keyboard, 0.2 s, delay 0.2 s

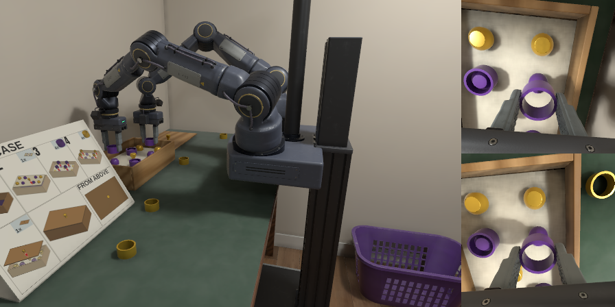R -330 348 1201, 0 100 0, 97 0 -24, 42. L -446 351 1102, 0 100 0, -97 0 23, 43. Base. Camera 464, 1 32 95, 100 -2 0

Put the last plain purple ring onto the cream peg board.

R> a1 f5 s1 q1 x4 L> f5 x5
